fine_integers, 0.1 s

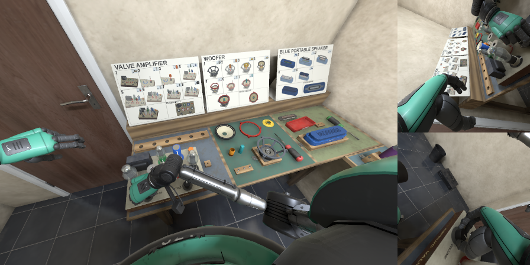R 297 125 74, 28 10 -96, -23 97 3, 19, tips 14 29 124, 24 63 125, 6 63 124, -10 43 56, -22 42 51. L 436 326 242, 53 -7 -85, -26 94 -24, 60, tips 15 -9 125, 23 -84 125, 7 -84 125, -10 -40 66, -21 -38 59. Base. Head -14 46. Camera 88 -21 603, 66 -17 -73, -25 -97 1
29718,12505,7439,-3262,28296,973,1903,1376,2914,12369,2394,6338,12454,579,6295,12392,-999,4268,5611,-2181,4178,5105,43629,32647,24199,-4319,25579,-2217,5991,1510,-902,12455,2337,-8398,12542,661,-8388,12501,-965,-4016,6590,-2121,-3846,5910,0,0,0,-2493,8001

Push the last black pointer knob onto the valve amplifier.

29723,12496,7308,-3310,28371,834,1945,1377,2808,12372,2401,6443,12460,619,6349,12397,-1011,4295,5600,-2143,4178,5098,43723,32736,24155,-4322,25588,-2220,5972,1532,-918,12458,2351,-8375,12544,612,-8433,12501,-971,-4013,6581,-2061,-3865,5852,1,0,0,-2504,7982
